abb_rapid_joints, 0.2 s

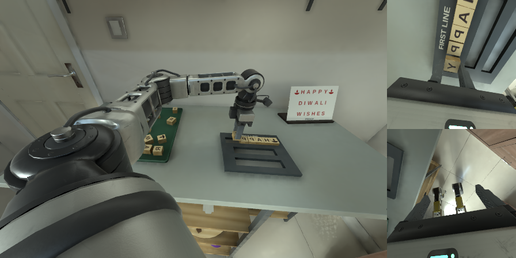R joints 103 36 -80 108 -74 103 -105, 387 -116 184, 0 0 -100, 0 -100 0, 110. L joints 86 52 -83 91 -93 94 -4, 487 281 60, 0 0 -100, -68 -73 0, 33. Torso joints 346. Base. Head 52 37. Camera 94 68 393, 49 63 -61, 79 -62 0
T_ROB_R: MoveAbsJ [103.2,35.7,-79.9,107.8,-73.9,103.3,-104.9], vmax, fine, tool0;
T_ROB_R: g_MoveTo 110.0;
T_ROB_L: MoveAbsJ [86.0,51.9,-82.7,90.6,-92.5,94.1,-4.5], vmax, fine, tool0;
T_ROB_L: g_MoveTo 32.9;
Set_torso [346.0];
Set_base [0.0,0.0,0.0];
Set_head [51.9,37.3];

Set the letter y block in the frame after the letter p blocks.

T_ROB_L: MoveAbsJ [85.0,52.1,-83.0,90.8,-93.1,93.0,-4.5], vmax, fine, tool0;
T_ROB_L: g_MoveTo 19.9;
